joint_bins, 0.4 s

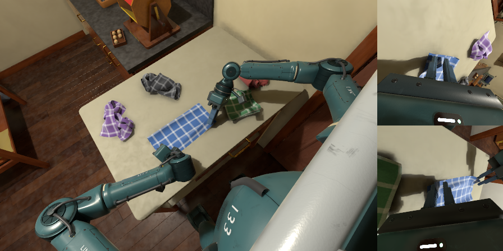R joints 62 50 -75 96 113 -72 13, 410 -126 857, -27 62 -74, -30 68 67, 16. L joints 76 31 -103 130 33 -101 27, 399 113 861, 60 17 -78, 75 23 62, 16. Torso joints 367. Base. Camera 153 85 1505, 41 -17 -90, -56 -83 -9

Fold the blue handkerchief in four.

130 136 132 129 133 120 124 37 127 126 130 142 130 114 136 37 128 128 128 128
